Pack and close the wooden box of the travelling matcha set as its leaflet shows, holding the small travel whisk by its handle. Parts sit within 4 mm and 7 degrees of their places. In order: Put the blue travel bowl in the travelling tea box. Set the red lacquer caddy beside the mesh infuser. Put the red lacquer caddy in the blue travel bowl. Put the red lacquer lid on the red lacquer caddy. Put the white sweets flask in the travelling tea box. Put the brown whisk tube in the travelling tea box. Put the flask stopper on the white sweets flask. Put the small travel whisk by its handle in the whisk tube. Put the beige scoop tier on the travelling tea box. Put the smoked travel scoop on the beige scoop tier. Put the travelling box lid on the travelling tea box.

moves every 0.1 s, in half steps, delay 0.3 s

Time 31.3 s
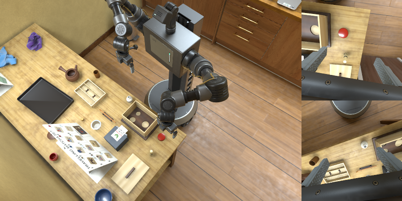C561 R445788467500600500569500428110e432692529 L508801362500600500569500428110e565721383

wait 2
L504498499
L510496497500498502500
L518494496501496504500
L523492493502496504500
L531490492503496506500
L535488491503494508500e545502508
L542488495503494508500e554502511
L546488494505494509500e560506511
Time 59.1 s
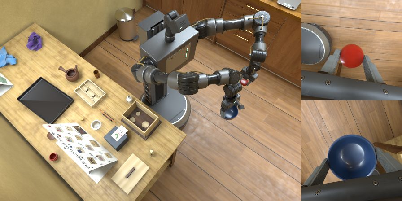C561 R607808404516597482426500432103e536730404 L652849486500600500571500430053e654756542

B441494578
B443494575
B446494571
B449495566
L499500496 B453496560
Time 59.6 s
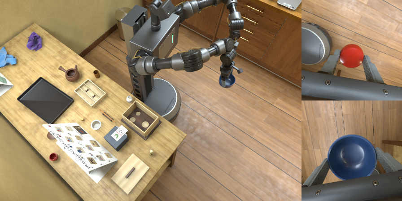C561 R609808460521597488451499413103e541730438 L626848552500600499590500456053e611756606

R498498496 B459496553
R499500494502500500500 B465496547
B470497537
R502500498 B477498525
L503500496 B484498515
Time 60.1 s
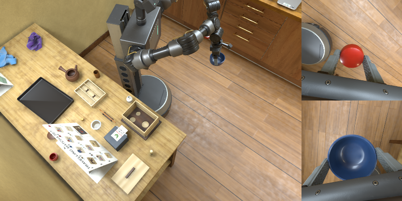C561 R598807502524597493473500404103e538730464 L594848594500600500598499478053e567756644

R503500492 B491498508
hold
L502502498
hold
L500500500
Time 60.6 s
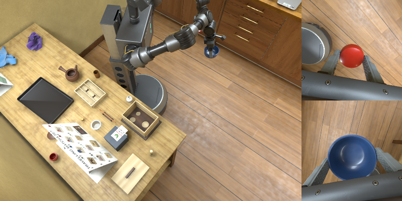C561 R592807511524597495479500402103e535730470 L583848604500600500599499484053e552756652

hold
hold
hold
hold
hold
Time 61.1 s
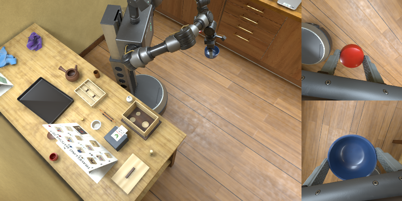C561 R593808512524597495479500402103e535730470 L583848604500600500599500484053e553756652

R498498500
hold
B500500499
B500500494
B500500487
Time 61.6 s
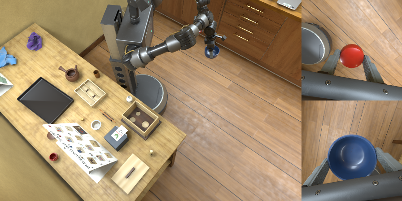C561 R593808512524597495479500402103e535730470 L583849604500600500599500484053e553756652

B499500478
R499498496 B499500469
L499498496 B499500460
B500500453
B500500447
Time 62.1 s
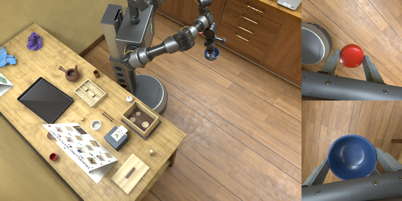C561 R591808503523597493473500404103e531730465 L587849596500600500598500478053e559756645

B500500442
R498498498 B499500435
B499500429
L498498496 B499500425
R498498498 L499498496 B499500422
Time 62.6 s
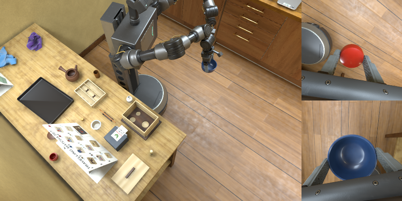C561 R581808474522597489454500411103e515730449 L596849566500600500591500459053e579756620

L500500498 B499500418
B499500418
B499500416
B499500417
R498498500 B499500417
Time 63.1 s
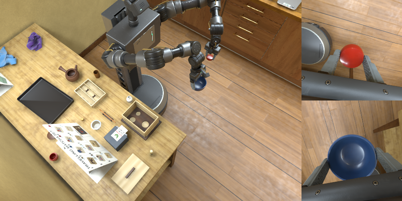C561 R557808438517597483430500428103e486729434 L598849521500600500575500434053e597756578

B499499419
B499499421
B499499424
B499499429
B499499435
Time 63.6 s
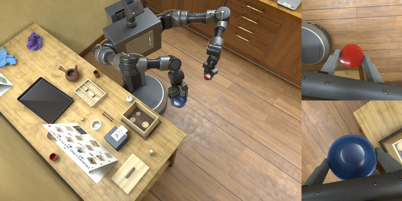C561 R521808410512597479412500453103e452729427 L586849477500600500552500414053e602756531

B499499441
B499499448
B499499454
R502498502 L502500502 B499499460
R502498502 B499499469
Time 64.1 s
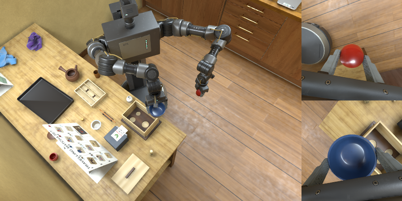C561 R489808396506597477403500475103e426730429 L567849446500600500530500405053e596756495

L502500504 B500499478
B500499486
R502498502 L502498504
hold
L500498502
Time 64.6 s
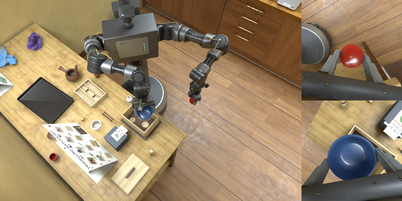C561 R474808392504597476401500485103e415730432 L557849434500600500520500402053e591756479

hold
hold
hold
hold
hold
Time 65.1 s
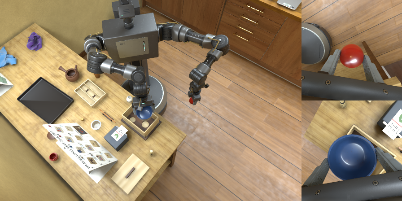C561 R474808393504597476401500485103e415730432 L557848434500600500520500402053e591756480

R494512503
R491526505
R488546504
R488560500
R492576499500502500500
R496584501
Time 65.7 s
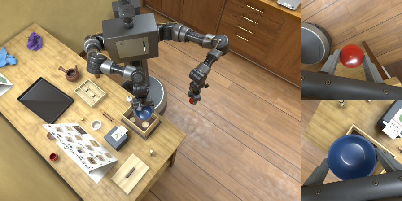C561 R473811393504597476401500485103e414732430 L557848435500600500520500402053e591756480

R500586502
R500584502
R500578502
R498568500
R500550500
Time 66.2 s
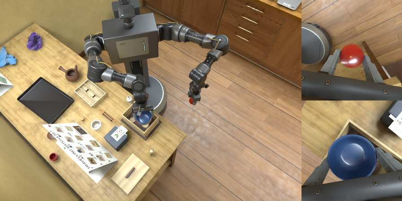C561 R472830393503597476401500486103e414744425 L557848435500600500520500402053e591756480

R500532500
R500514502
hold
hold
hold
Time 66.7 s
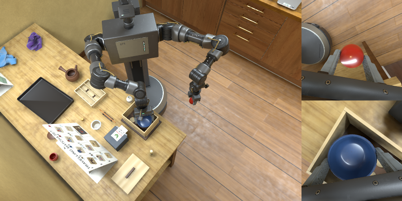C561 R472844393503597476401500486103e415752422 L557849434500600500520500402053e591756480

R498502500
R498504500
R498508502
R500508502
R500508502
R500506500
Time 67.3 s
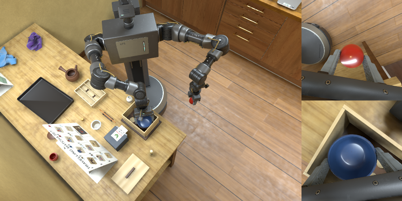C561 R472845393503597476401500486103e415753422 L557848435500600500520500402053e591756480

R498506500
R498506500
R500506502
R500504502
R500502500
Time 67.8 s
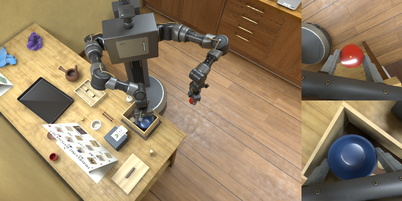C561 R471847393503597476401500486103e415754422 L557848435500600500520500402053e591756480

Re504492503
hold
hold
hold
R500502500500500500510
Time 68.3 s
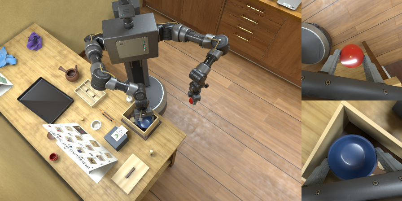C561 R471848393504597476401500486103e415754422 L557848435500600500520500402053e591756480

hold
hold
hold
R500490502
R500472502
R500448500
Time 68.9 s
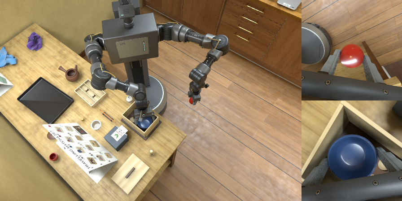C561 R472848393504597476401500486110e415754422 L557848435500600500520500402053e591756480

R498426500
R490420499
R473426495498498500500
R445434493496496501462
R418438488494496499500
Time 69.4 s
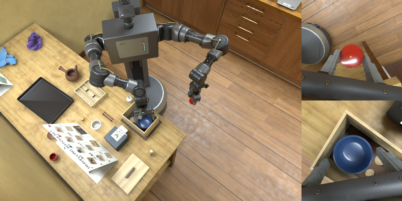C561 R471835393504597476401500486110e413746424 L557848435500600500520500402053e591756480

R397440485492494499500
R387442484492494499500
R385442486490492499500e379456515
R385446486490492497500e378462524
R385448484490492497500
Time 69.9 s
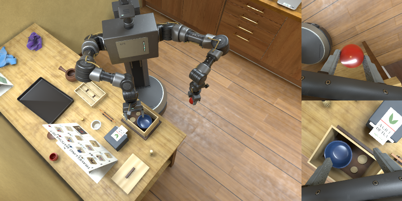C561 R452820391505595471402500482081e392734425 L557848435500600500520500402053e591756480

R385450484490492497500
R385450484488492498500
R383452485486492498500
R383452485486490498500e376500554
R383454485487490496500e379508560
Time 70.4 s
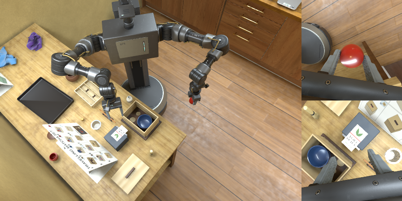C561 R424807387510592462403500475072e361728432 L557848435500600500520500402053e591756480

R383454485487490496500e381518566
R383456485487490496500e388528567
R385458484485490496500e396536570
R383460485485492496500e404542569
R383460485487492496500e412546570
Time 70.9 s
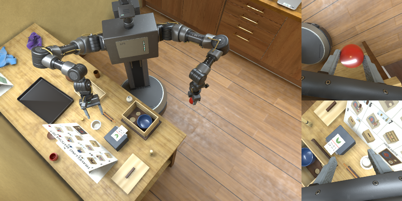C561 R395796384517586453406500467072e331731447 L557848435500600500520500402053e591756480

R383460485487492496500e424548566
R383464485487490496500e435550561
R381466483487492496500e445550555
R379468483489492495500e456544548
R379472483489492495500e465538541
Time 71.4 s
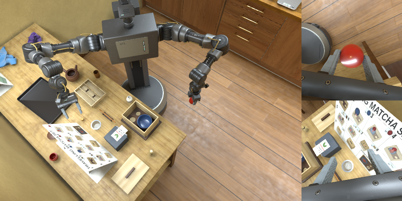C561 R367787380524580445409500459072e311743464 L557848435500600500520500402053e591756480

R379476481489492495500
R378480479491494495500
R380488477492496497500
R380496475494496497500
R381510471496496499500
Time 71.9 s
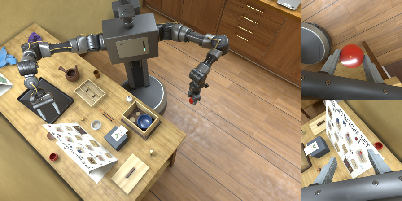C561 R337780376532573440412500453072e303752473 L557848435500600500520500402053e591756480

R385526466
R396550461
R418574454
R445596451
R476612451
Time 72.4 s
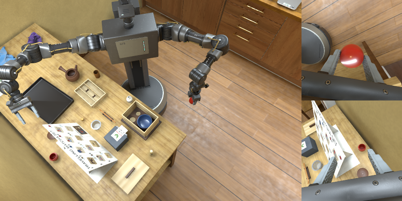C561 R309784369535571439413500450072e305751468 L557848435500600500520500402053e591756480

R500618454498502500500
R518618455
R529616456
R539614457
R549614455500500500500
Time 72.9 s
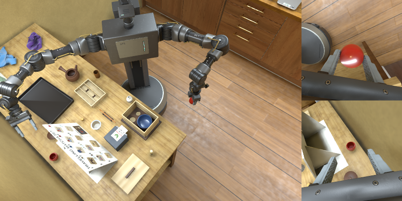C561 R302810358535571438413500451072e308761459 L557848435500600500520500402053e591756480

R553612457
R551602457
R545586460
R538564465
R527544474
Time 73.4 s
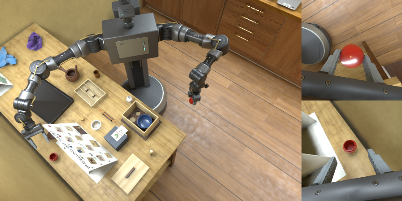C561 R312836348534571438413500451072e312774451 L557848435500600500520500402053e591756480

R516524484
R509510493
hold
hold
hold
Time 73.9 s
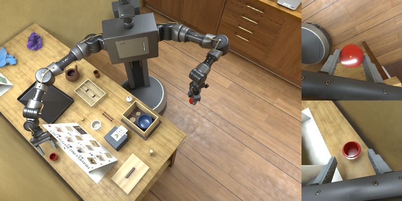C561 R317846342534571438413500451072e318780445 L557848435500600500520500402053e591756480

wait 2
R503508494
R506518485
R515530476
R517534472
R515528474
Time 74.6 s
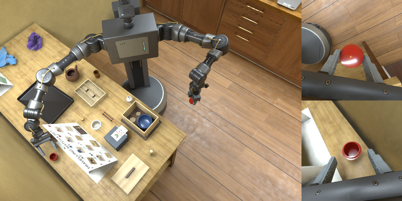C561 R318848341535571438413500451072e319781443 L557848435500600500520500402053e591756480

R508518483
R503510494
hold
R500500500
R500498500500500500478
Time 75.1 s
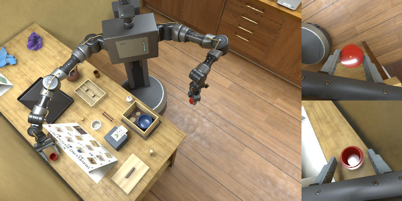C561 R321853336535571438413500451072e327787437 L557848435500600500520500402053e591756480

hold
hold
hold
R500500500
R500500500500500500496
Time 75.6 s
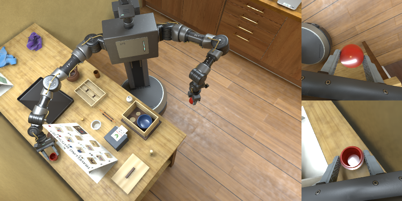C561 R320853336535571438413500451053e327787437 L557848435500600500520500402053e591756480

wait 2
R500482500
R498462502
R491426505500498500500
R483400512500494500500
R476382519500492500500
R477380525502490500500
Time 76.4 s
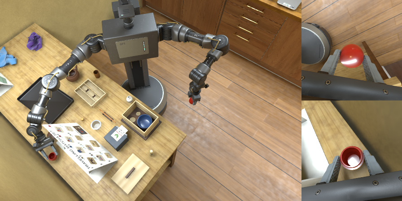C561 R320847336535571438413500451053e325782438 L557848434500600500520500402053e591756480

R478378531502488500500
R482378535500488500500
R485380540500488500500
R492382545500486500500
R499382553502484500500
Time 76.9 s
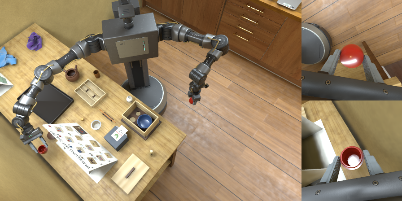C561 R314818342539571441417500444053e321764442 L557848434500600500520500402053e591756480

R507384556502484500500e508430517
R518388562502484500500e505434522
R529394569500482500500e500436532
R542402575500482500500e488442546
R555414580502482500500e475452560
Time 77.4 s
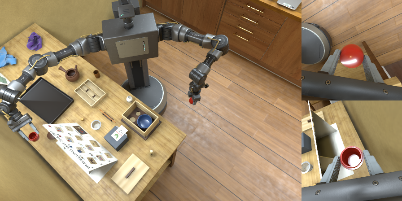C561 R314790355546571446424500435053e321747448 L557849435500600500520500402053e591756480

R569432584502482500500
R583450584502480500500
R595474581500480500500
R604496573502480500500
R609520563502482500500
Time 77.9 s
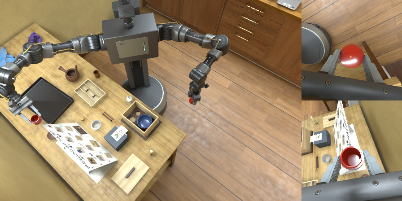C561 R328771373553571453434500425053e313739464 L557848435500600500520500402053e591756480

R612536554502482498500
R611554544500482498500
R607564535500482498500
R602576527500482498500
R599582520500482498500
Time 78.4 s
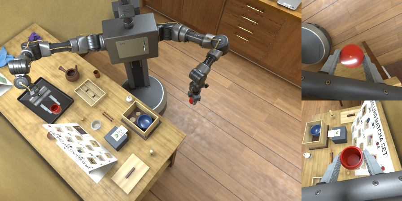C561 R354776388559571462446500416053e304750472 L557848435500600500520500402053e591756480

R594588512500482498500
R590592509500484498500
R585596503500484498500e516512466
R580600498500484498500
R578602492500486500500
